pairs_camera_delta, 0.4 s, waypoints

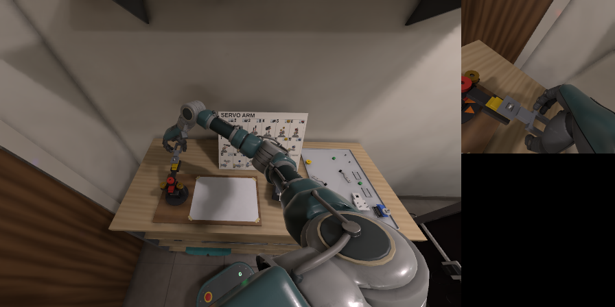R -242 -19 702, -1 65 76, -100 -4 2, 44, tips 15 18 124, 23 76 125, 6 77 125, -10 42 59, -22 40 53. Base. Head -29 50. Camera 694, 0 -64 -77

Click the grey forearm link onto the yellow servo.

position x=-1 y=-7 z=-12 rotation rx=-0.1 ry=-0.3 rz=-0.4 grip=+2 thumb thumb_x=+0 thumb_y=-2 thumb_z=+0 index index_x=+0 index_y=+1 index_z=+0 middle middle_x=+0 middle_y=+0 middle_z=+0 ring ring_x=+0 ring_y=-1 ring_z=+6 little little_x=+0 little_y=-1 little_z=+6 | base forward=+0 left=+0 turn_left=+0.0 | head pan=+0.1 tilt=+0.0
